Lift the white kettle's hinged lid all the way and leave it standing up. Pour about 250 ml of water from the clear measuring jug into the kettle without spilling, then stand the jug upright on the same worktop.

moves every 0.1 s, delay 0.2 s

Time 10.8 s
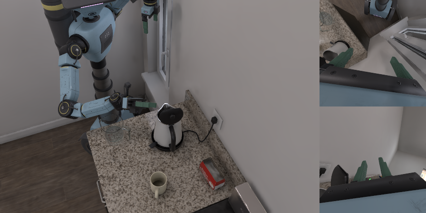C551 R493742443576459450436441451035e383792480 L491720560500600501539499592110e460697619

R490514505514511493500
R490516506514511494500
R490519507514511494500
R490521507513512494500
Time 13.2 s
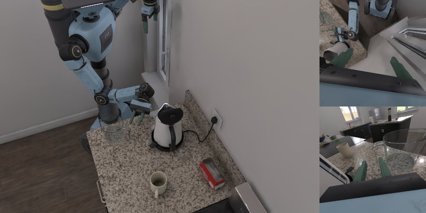C551 R467811469470521407405497530035e416826535 L491720560500600501539500592110e460697619

hold
R496502493
R492505486
R490507480
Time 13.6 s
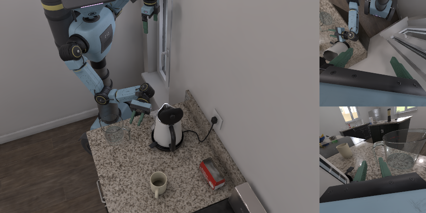C551 R467811468470521407405497530035e416826535 L491720560500600501539500592110e460697619

R489507476
R490506475
R492505477
R495504482
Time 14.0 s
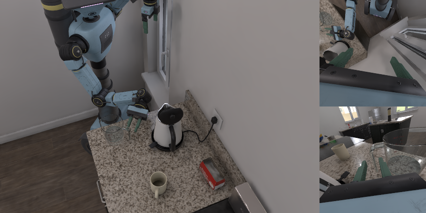C551 R463814459470521407405496530035e413827531 L491720560500600501539500592110e460697619

R496503487
R498501494
hold
R500500500
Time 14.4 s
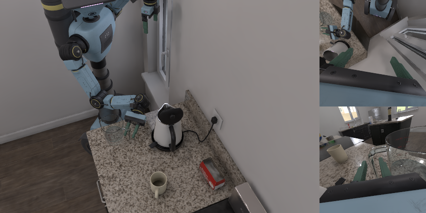C551 R460816452470521407405497530035e411827528 L491720560500600501539500592110e460697619

R500500500500500500465
hold
hold
hold
hold
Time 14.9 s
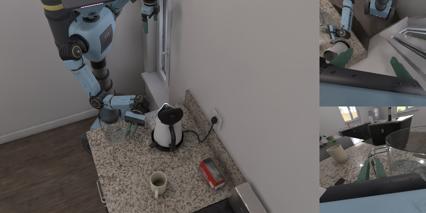C551 R460816452470521407405497530012e410827527 L491720560500600501539500592110e460697619

hold
R500499500
R500493500
R500485500
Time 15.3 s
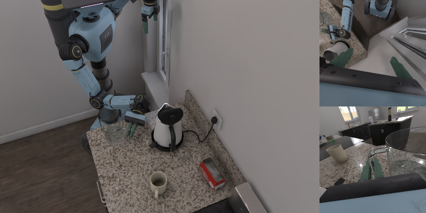C551 R460816452470521407405496530010e411827527 L491720560500600501539499592110e460697619

R501476502500498500500
R502470506500495502500
R506475513500489502500
R510483520499485501500
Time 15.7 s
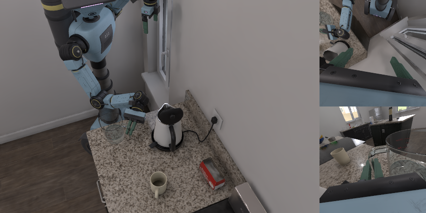C551 R461809452472522406404498528009e411826527 L491720560500600501539499592110e460697619

R513486528499483499500
R516484533499482499500
R520482538499482499500
R524480541500483498500
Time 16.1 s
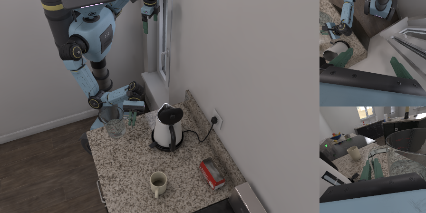C551 R466801462495521402400500505009e408828529 L491720559500600501539499592110e460697619

R527480543501484498500
R529480542500485498500
R531481541500485497500
R532480540500486497500
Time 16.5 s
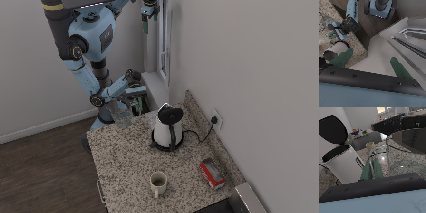C551 R477793480521522405402505479009e409830535 L491720560500600501539499592110e460697619

R533480539501487497500
R535479538501487497500
R536479536501487497500
R537479535501487497500
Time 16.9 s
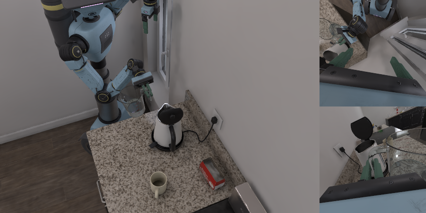C551 R491784498542522412409512460009e417827541 L491720560500600501539499592110e460697619

R539478533502486496500
R540477531502486496500
R541475527503486496500
R541474523504485495500e523479497
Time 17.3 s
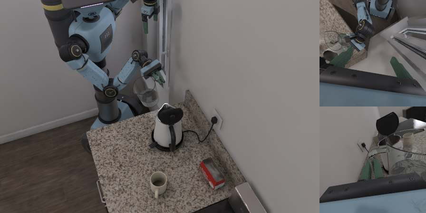C551 R509775513560521423420520443010e427821546 L491720560500600501539499592110e460697619

R538473516505484495500e520479486
R533474508505484495500e516481484
R525475499506484495500
R519477492507485495500
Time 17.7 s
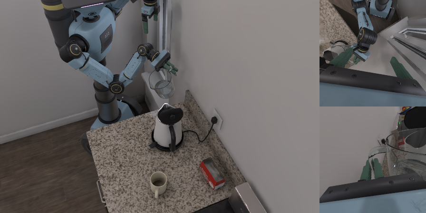C551 R526764521578520441437531429010e437812545 L491720560500600501539499592110e460697619

R511479484507486495500
R505482477508486495500
R499485475507488496500
R496489476506490497500
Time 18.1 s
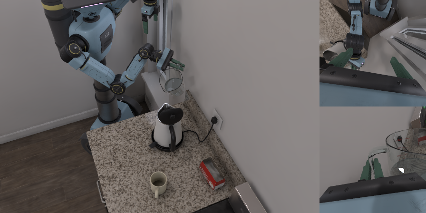C551 R534755517591519463458546422009e441806539 L491720560500600501539500592110e460697619

R495492480505493498500
R496495486503496499500
R497497493500498499500
hold
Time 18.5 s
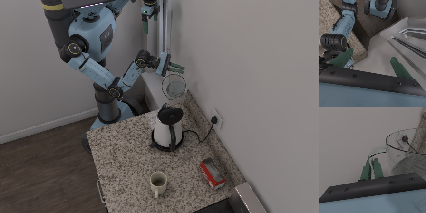C551 R533751508596518478471556422009e441803529 L491720560500600501539500592110e460697619

hold
R500499500
hold
R499497499502500499500
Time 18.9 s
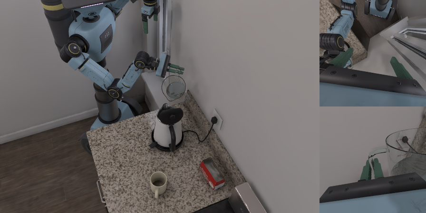C551 R533751507596517479473556422009e440803528 L491720560500600501539500592110e460697619

R498495497506500498500e503499506
R497493494509500496500
R497491491511500495500
R496491490513500496500
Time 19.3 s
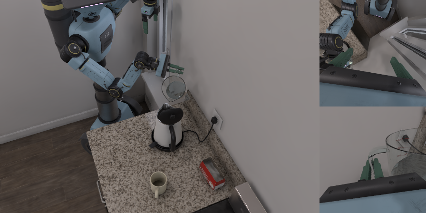C551 R532750506597517480474562426009e441803529 L491720560500600501539499592110e460697619

R496493490513500496500
R497495491510501496500
R497496492507501497500
R497496494506500498500
